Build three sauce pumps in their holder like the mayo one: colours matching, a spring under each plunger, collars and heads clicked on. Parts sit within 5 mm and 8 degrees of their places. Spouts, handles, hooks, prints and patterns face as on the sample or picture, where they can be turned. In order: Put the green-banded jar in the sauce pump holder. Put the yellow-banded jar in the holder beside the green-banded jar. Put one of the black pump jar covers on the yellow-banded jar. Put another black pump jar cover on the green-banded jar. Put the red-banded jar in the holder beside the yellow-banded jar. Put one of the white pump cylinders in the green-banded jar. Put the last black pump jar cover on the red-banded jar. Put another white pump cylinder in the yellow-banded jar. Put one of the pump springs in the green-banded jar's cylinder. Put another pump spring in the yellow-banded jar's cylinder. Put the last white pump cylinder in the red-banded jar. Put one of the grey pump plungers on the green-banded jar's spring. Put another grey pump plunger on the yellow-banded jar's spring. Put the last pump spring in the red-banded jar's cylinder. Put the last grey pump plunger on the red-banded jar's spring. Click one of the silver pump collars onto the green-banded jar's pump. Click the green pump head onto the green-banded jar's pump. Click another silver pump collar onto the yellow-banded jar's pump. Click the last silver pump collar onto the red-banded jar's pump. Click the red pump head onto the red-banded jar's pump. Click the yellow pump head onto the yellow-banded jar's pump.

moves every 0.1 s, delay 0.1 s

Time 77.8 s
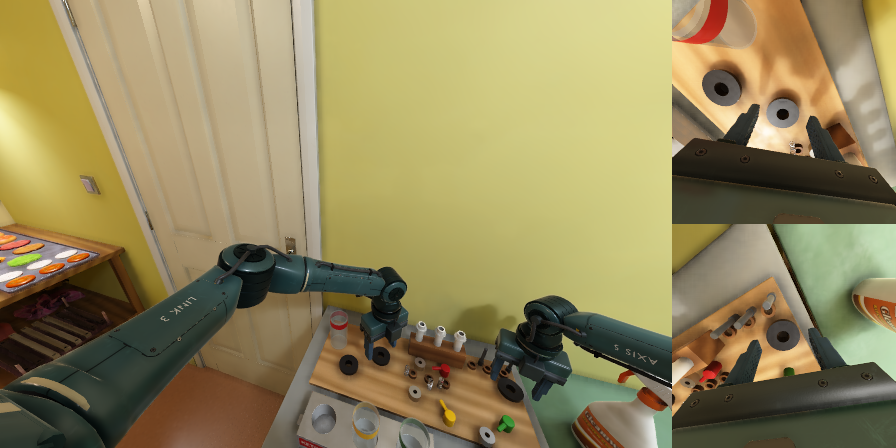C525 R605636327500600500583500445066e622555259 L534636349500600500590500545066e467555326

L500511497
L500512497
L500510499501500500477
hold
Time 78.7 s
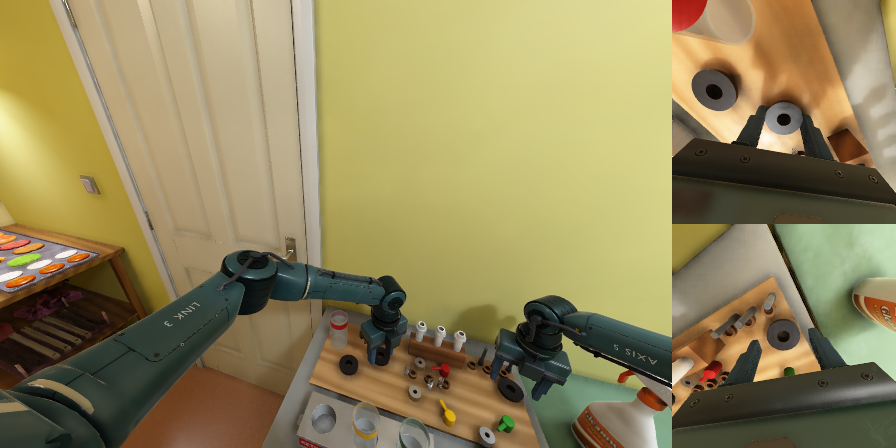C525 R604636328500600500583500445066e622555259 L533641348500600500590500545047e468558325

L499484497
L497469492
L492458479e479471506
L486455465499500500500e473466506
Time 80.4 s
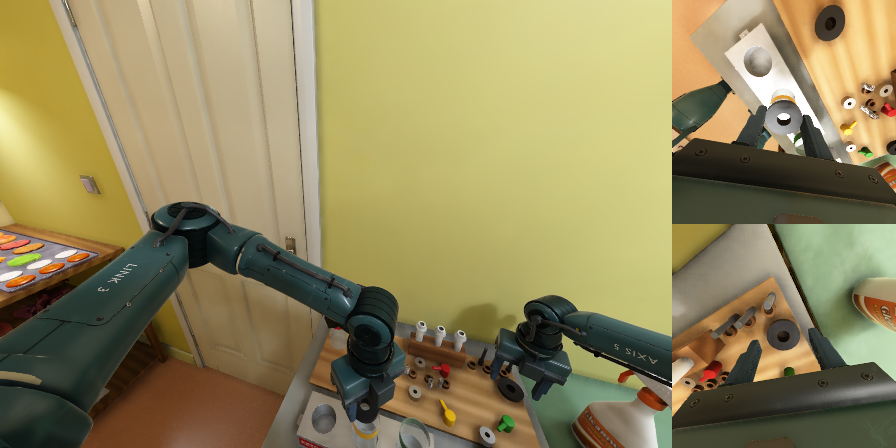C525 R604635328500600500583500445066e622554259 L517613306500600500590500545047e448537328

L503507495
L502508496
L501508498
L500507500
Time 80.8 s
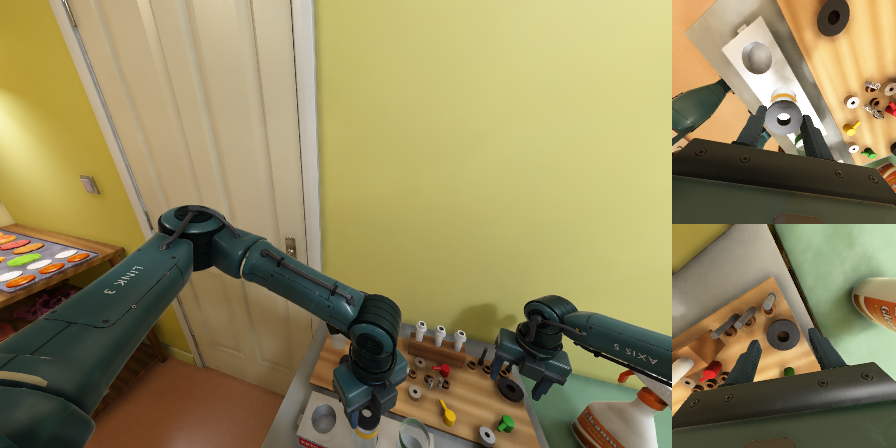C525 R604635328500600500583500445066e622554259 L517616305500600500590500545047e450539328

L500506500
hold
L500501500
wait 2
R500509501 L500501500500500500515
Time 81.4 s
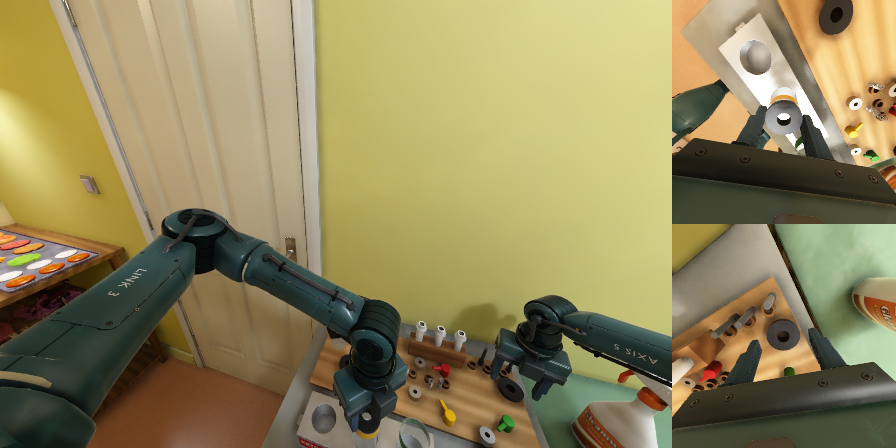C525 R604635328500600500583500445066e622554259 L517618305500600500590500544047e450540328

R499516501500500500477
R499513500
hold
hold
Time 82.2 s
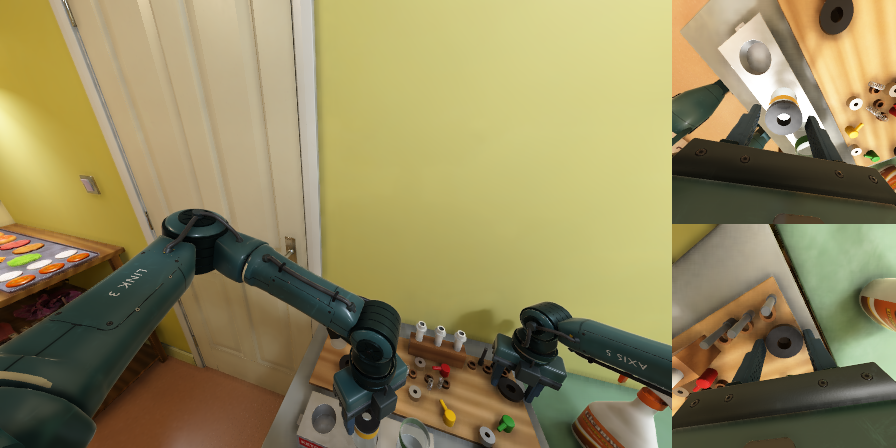C525 R604640328500600500583500445048e621557260 L517618305500600500590500544062e450540328

L500498502
R500500500500500500495 L498489510
L495481522500500500503
L491483541
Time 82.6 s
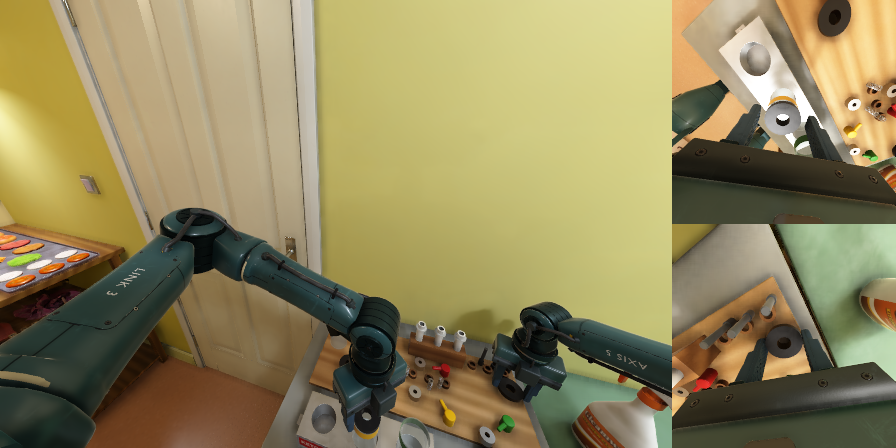C525 R604640328500600500583500445048e621557260 L517616306500600500590500544062e449539328

R498499500 L488491557e478494497
R491491497e502493499 L486498565
R482481492500501500500 L487501566
R468475486500506500500 L486503565
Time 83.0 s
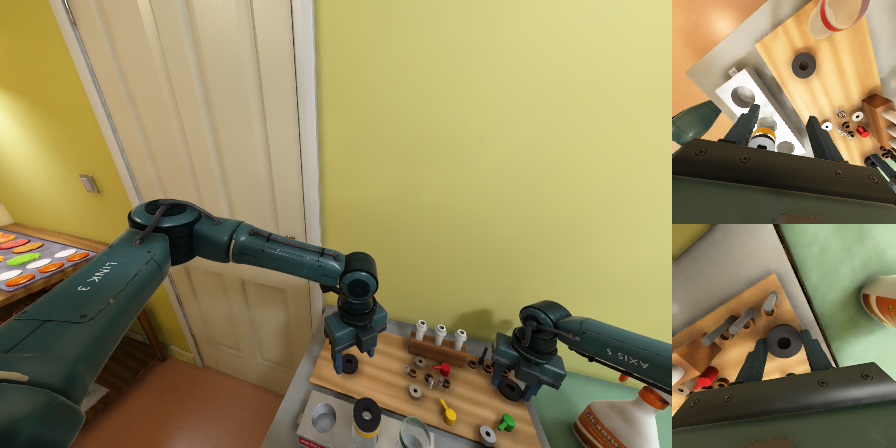C525 R602637327500600500583500445048e622554259 L512611332500600499590500545065e439537327

R455476480500512500500 L486506563
R450475479500514500500 L489507552
R449476478500513501500 L492508538
R449477478499513501500 L496506520
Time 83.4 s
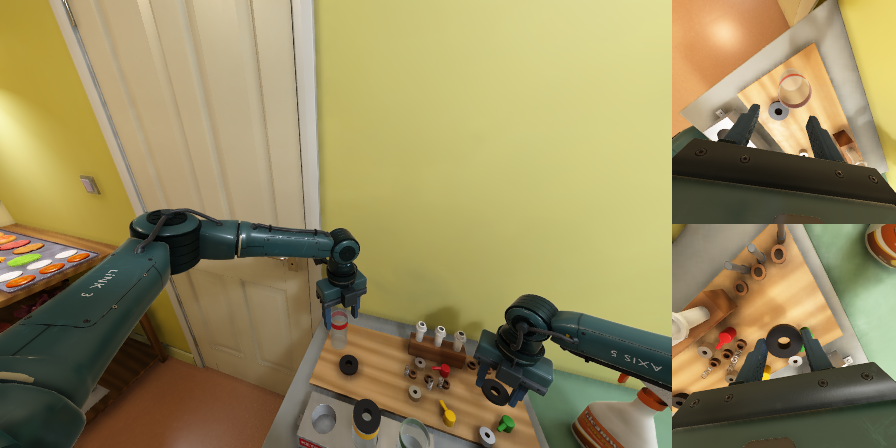C525 R582627319501600501573500432048e623549258 L507614357500600499590500545065e441542327

R449477478499512500500
R447477478500512500500
R448478478500513500500 L501500500
R448480478499515500500e481491522
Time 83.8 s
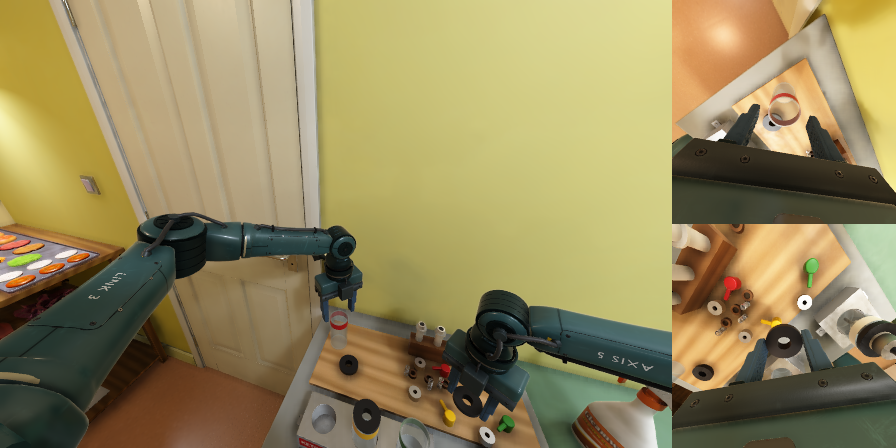C525 R563618310500600501561500421048e620546263 L506615360500600500590500544065e441542327

R450483479500515500500e477492524
R460492483500510500500e479495519
R472502488
R485505494
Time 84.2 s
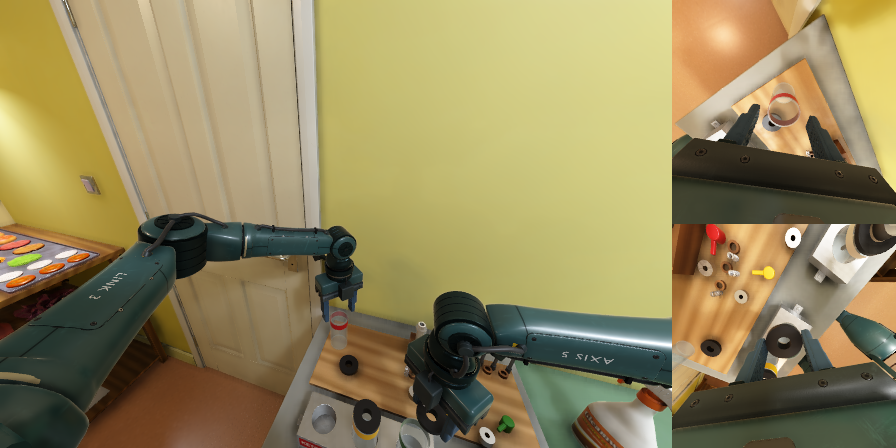C525 R542611301501600500545500411048e611544272 L506615360500600500590500544065e442542328

R495504498
R500502500
hold
hold
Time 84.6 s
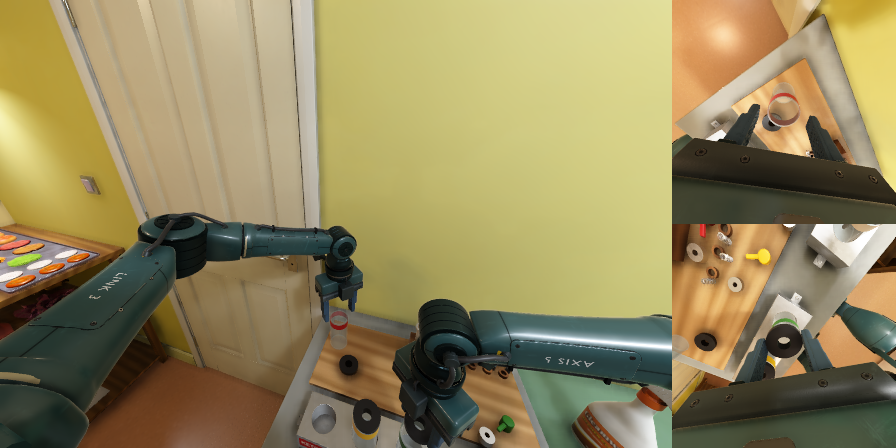C525 R538613299500600500545500411048e608544275 L506615360500600500590500544065e441542327

hold
hold
R501501500
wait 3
R497504499
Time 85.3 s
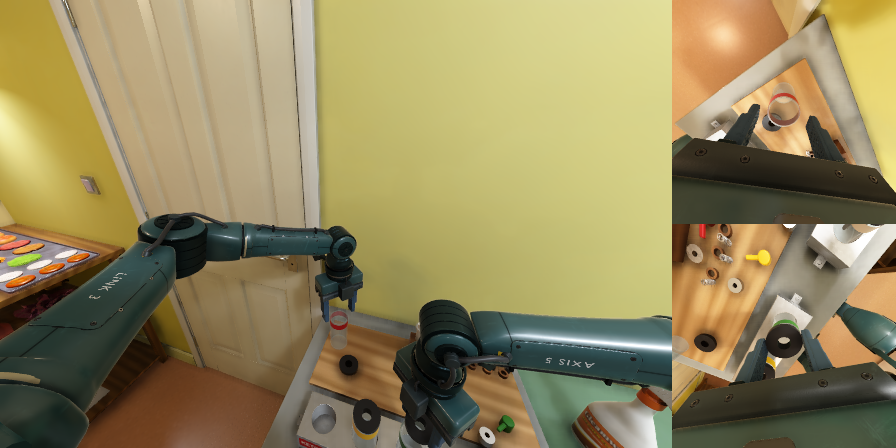C525 R538613300500600500545500411048e608545274 L506615360500600500590500544065e441542327

R495508497
R496509497
R498508499
R500507500
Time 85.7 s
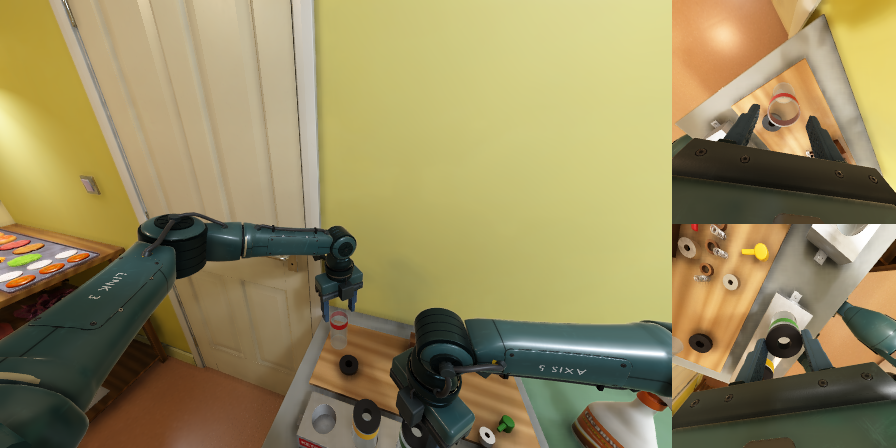C525 R537616299500600500545500411048e607546275 L506615360500600500590500544065e441542327

R500506500
hold
R500502500
hold
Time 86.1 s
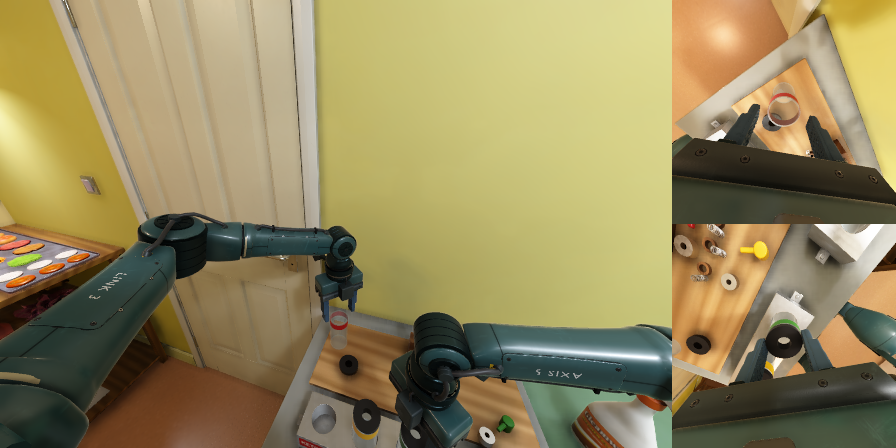C525 R537618299500600500545500411048e607547275 L506615360500600500590500544065e441542328

hold
R500500500
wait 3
R500500500500500500515 L500510500
L499520500
L499524500
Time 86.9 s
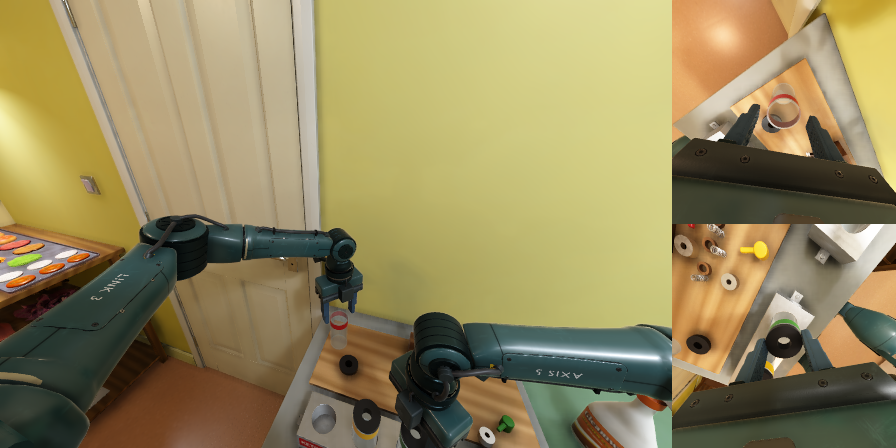C525 R537618299500600500545500411048e607547275 L506620360500600500590500544065e442544328

R501498501 L500521500500500500478
R504488504 L500513500
R510477510500500500490 L500504500
R522477524500500500475
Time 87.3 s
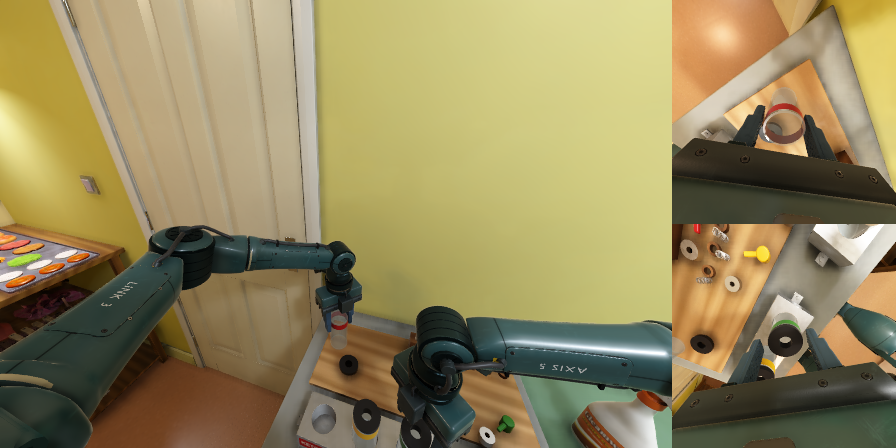C525 R539613301500600500545500411060e609545274 L506625360500600500590500544047e443548328

R535485538
R541494546
R543500547 L500497499500500500496
R543504547 L499487495
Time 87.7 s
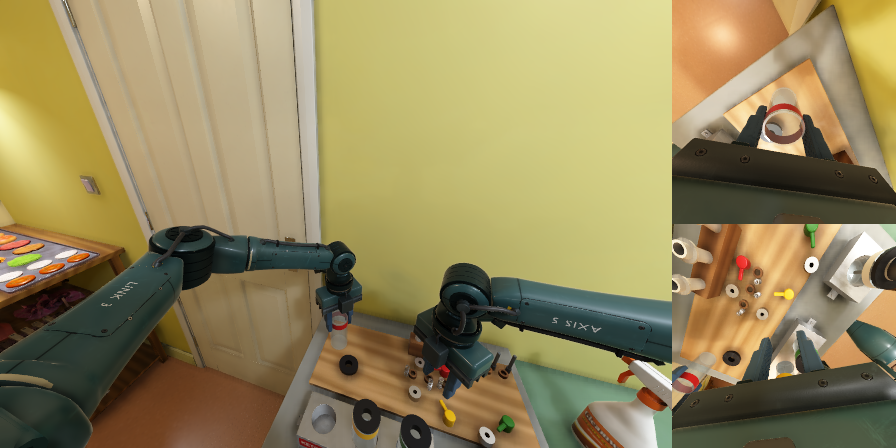C525 R555609319500600500545499411035e613543271 L506625360500600500590500544047e443547328

R543505547 L497476487
R543506547501500500500 L494472469e478480496
R541507545 L491476452e473480494
R533508537e486505512 L490484443e476487494
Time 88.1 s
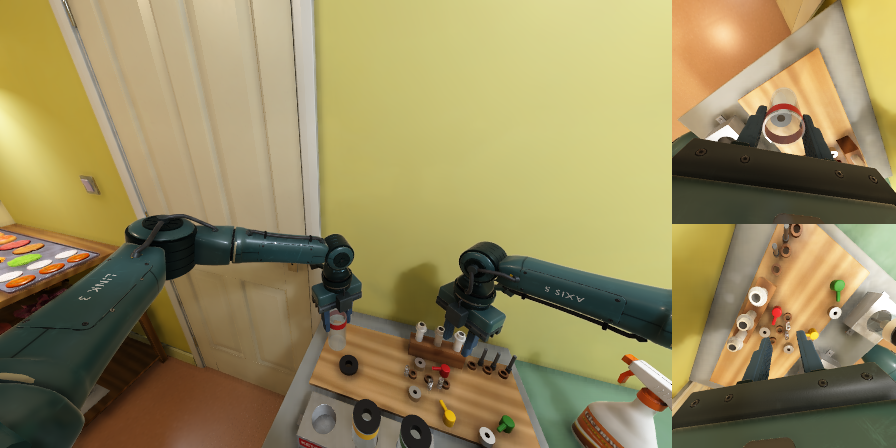C525 R574611339500600500545500411035e610546273 L504614347500600501590500544047e434540326

R524509527 L489490440e479492494
R512506515 L489494439e481492494
R503504505 L489498440
L491500451
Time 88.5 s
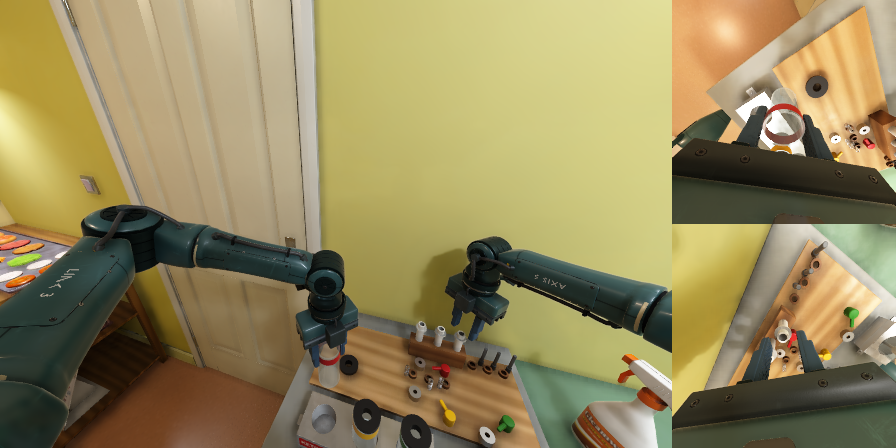C525 R581613346500600500545500411035e606547276 L499611325500600501590500544047e428537324

R500499500500500500500 L494502465
L497504482
L499504494
L500503499
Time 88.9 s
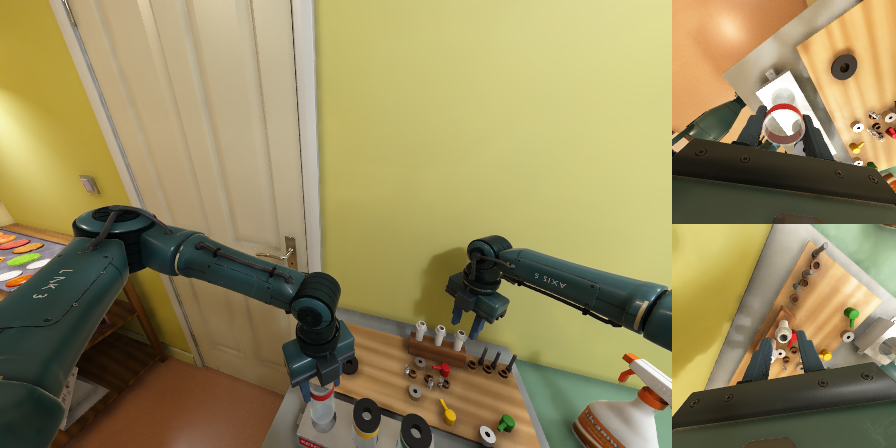C525 R581613346500600500545500411035e606547276 L497612312500600500590500544047e426537324

hold
hold
hold
L502504498
L503509496
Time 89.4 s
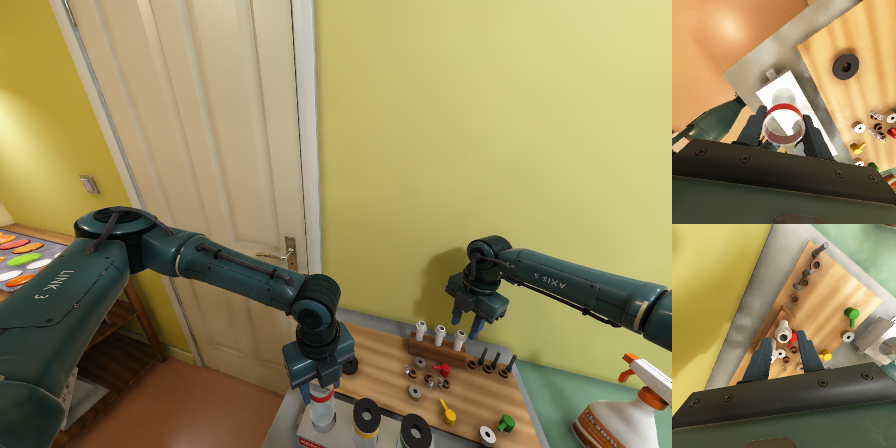C525 R581613346500600500545500411035e606547276 L497612312500600500590500544047e426538324

L502511497
L500511499
L500516500
L500521500e503508502
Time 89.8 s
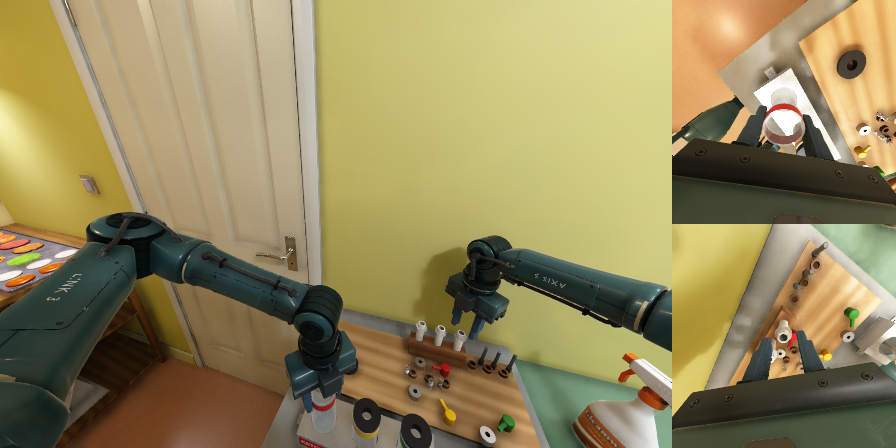C525 R581613346500600500545500411035e606547276 L498617311500600500590500544047e427540324

L500520500
L500514500
L500507500
hold
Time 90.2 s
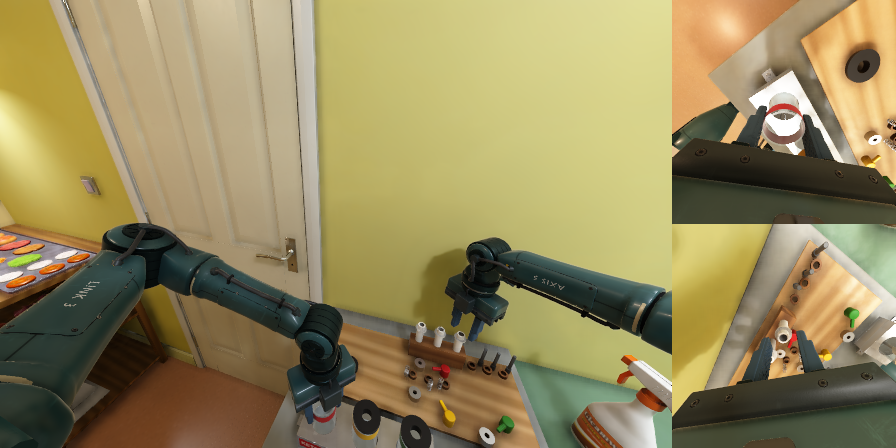C525 R581614346500600500545500411035e606547276 L498626311500600500590500544047e429545325

hold
R499505500 L500501500501500500514
R499511500
R499513500 L500501500500500500500
R500511500500500500476 L500498500
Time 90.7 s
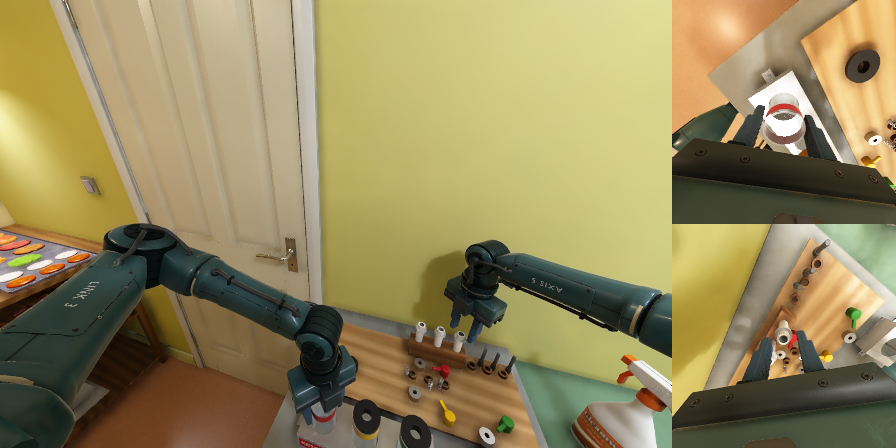C525 R580616346500600500545500411035e606549276 L498626311500600501590500545057e429545325

R500506500 L499485500
L496471502
L488461508500504500500
L477459514500509500500
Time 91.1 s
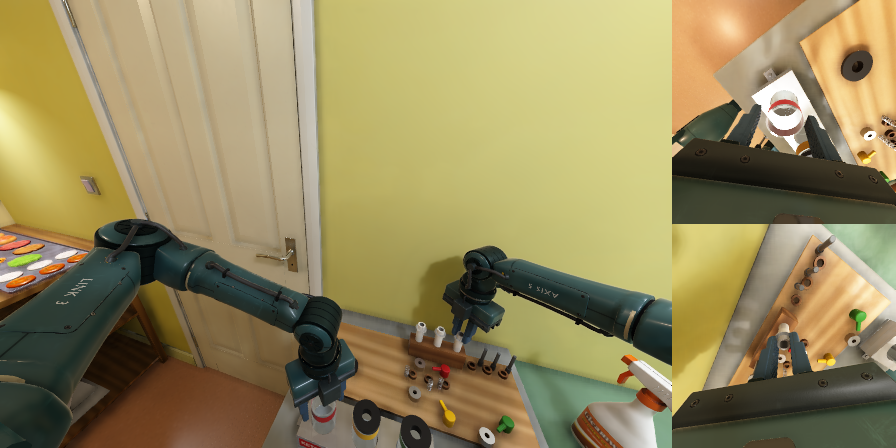C525 R580619347500600500545500411016e605550276 L496618312500600500590500544061e424540323

L463469522500515500500e457483478
R500498500500500500494 L454482528500520500500
R500487500 L450489531500521501500
R499473500 L448490532500521501500
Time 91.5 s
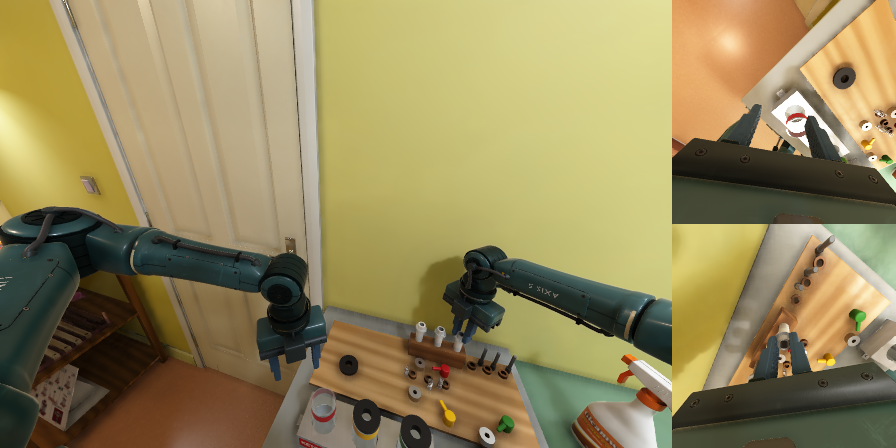C525 R580618346500600500545500411016e606549276 L480606322501600500598499521061e404536312

R499458499 L448490531500522501500
R497448497 L449490531500522501500
R489450488 L450490531500523501500
R479458478 L452491529500523501500
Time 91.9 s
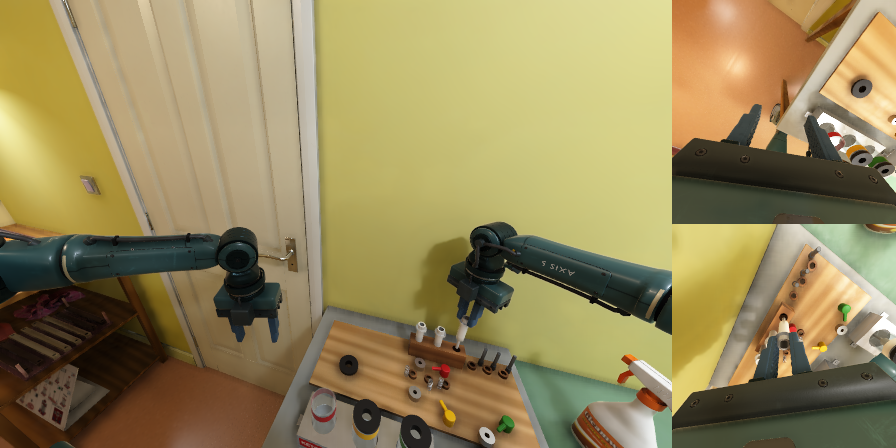C525 R580602346500600500545500411016e607542275 L461602334500600500600500493061e393538302

R470475467 L462497522500517501500
R464489460 L473501517501509501500
R462497457 L486503509
R461498457e504493495 L496501503500501500500
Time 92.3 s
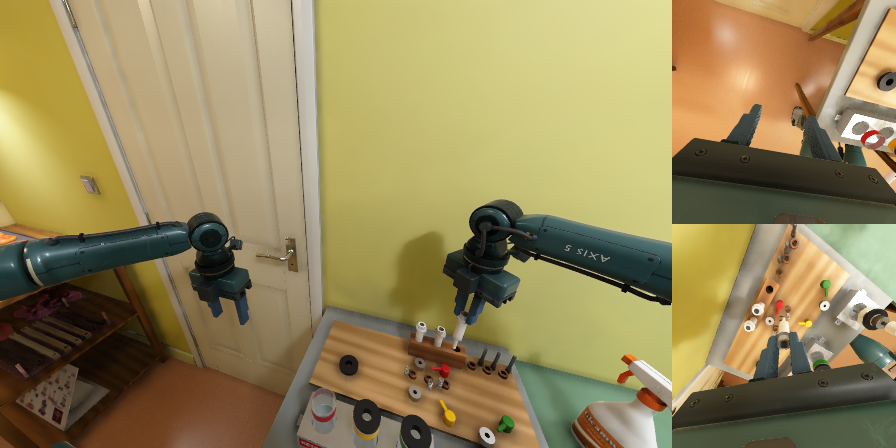C525 R566590330500600500545500411016e613535270 L443600345500600500595500469061e387540295

R461499457
R461499456
R461498457
R462499459
